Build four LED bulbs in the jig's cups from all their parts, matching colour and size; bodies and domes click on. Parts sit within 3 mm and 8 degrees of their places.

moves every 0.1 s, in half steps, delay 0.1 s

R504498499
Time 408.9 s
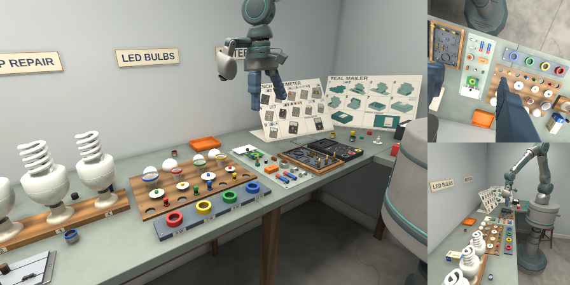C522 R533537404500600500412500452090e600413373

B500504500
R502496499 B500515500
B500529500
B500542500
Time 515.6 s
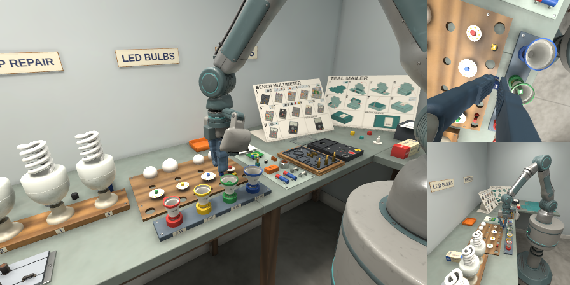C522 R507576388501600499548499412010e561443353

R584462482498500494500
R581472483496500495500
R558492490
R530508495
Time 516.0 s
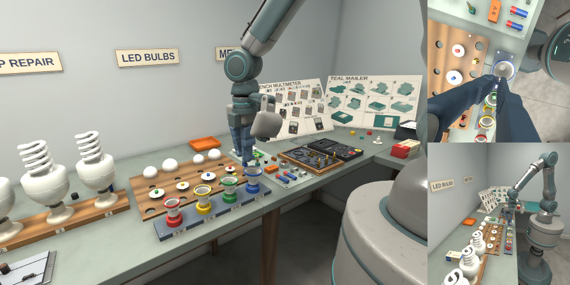C522 R524568384503600498548496412010e575437346

R511510496
hold
hold
hold
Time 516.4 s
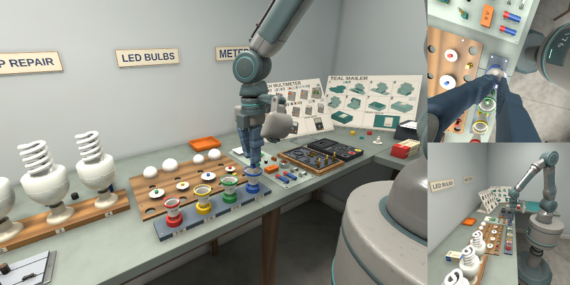C522 R528570384503600497548496412010e576436346

hold
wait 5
R502510499499500503500
R502524499497500503500
R501534497
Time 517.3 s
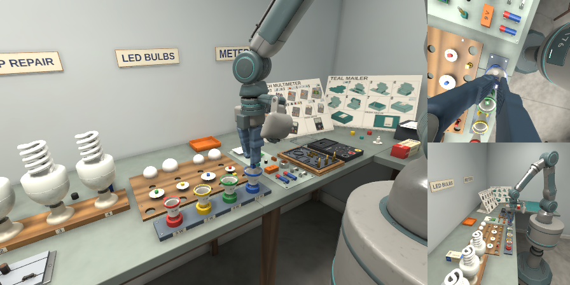C522 R528571384503600497548496413010e576437347

R501534497
R501524497
R502510499
R502502499
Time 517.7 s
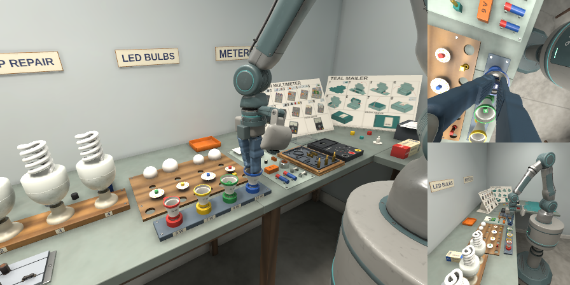C522 R528578384503600495548495413010e571439351

hold
hold
R502498499500500500503
hold
hold
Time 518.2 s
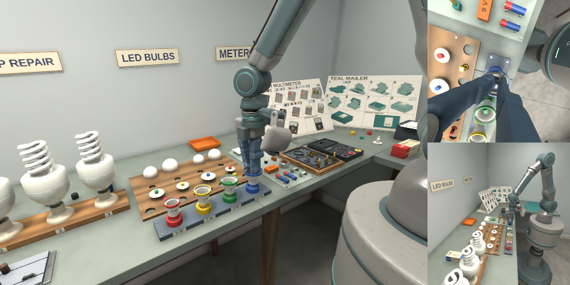C522 R528579384503600495548495413010e571439351

hold
hold
hold
hold
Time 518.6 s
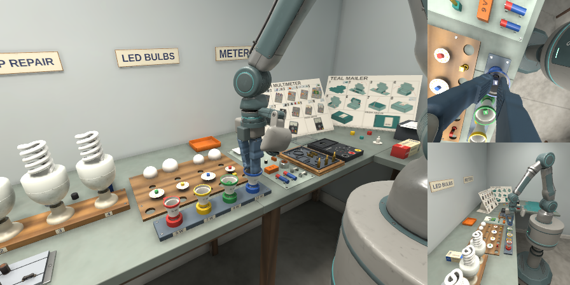C522 R528579384503600495548495413013e571439351

hold
hold
hold
R502496499
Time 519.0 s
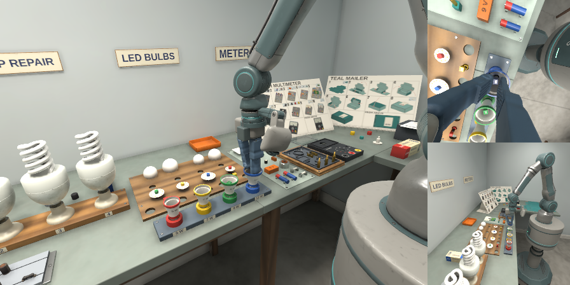C522 R528579384503600495548495413013e571439351

R502486499
R499476504
R485476526503500501500
R469484549503500503505
